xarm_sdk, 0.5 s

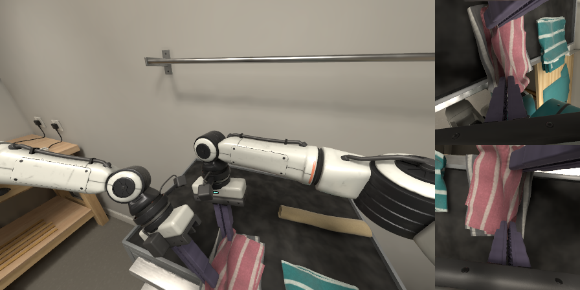R 399 59 992, -15 -21 -97, 8 97 -22, 4. L 289 75 1008, -12 -64 -76, -6 -76 65, 3. Base. Head 15 28. Camera 158 23 1399, 85 23 -47, 26 -97 0
right.set_servo_cartesian([398.5, 59.2, 992.3, -166.9, -7.2, 173.7])
right.set_gripper_position(28)
left.set_servo_cartesian([289.1, 75.1, 1007.7, 139.7, 3.1, -6.9])
left.set_gripper_position(23)
base.move(0.0, 0.0, 0.0)
head.move(15.1, 27.9)

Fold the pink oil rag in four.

right.set_servo_cartesian([399.0, 62.2, 993.5, -167.2, -7.8, 173.7])
right.set_gripper_position(27)
left.set_servo_cartesian([289.4, 78.4, 1009.3, 139.6, 3.0, -6.9])
left.set_gripper_position(27)
